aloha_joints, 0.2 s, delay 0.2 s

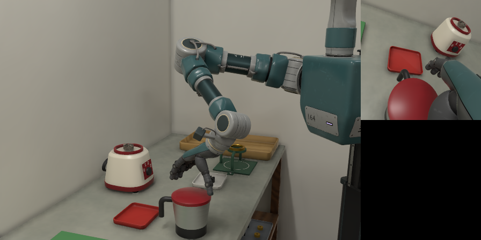R joints 103 25 -123 125 -114 95 -9, 439 -91 146, 16 7 -98, 43 -90 0, 96, tips 15 -27 115, 21 120 115, 4 120 116, -13 121 113, -28 117 93. Torso joints 733. Base. Camera 762 862 579, -29 -93 -23, -96 29 0
[1.796, 0.435, -2.150, 2.190, -1.998, 1.663, -0.161, 1.00, 0.015, -0.027, 0.115, 0.021, 0.120, 0.115, 0.004, 0.120, 0.116, -0.013, 0.121, 0.113, -0.028, 0.117, 0.093, 0.733, 0.000, 0.000, 0.000]

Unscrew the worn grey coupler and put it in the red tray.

[1.862, 0.568, -2.140, 2.162, -1.898, 1.684, -0.231, 1.00, 0.015, -0.014, 0.122, 0.021, 0.107, 0.123, 0.004, 0.107, 0.124, -0.012, 0.108, 0.122, -0.028, 0.105, 0.102, 0.733, 0.000, 0.000, 0.000]
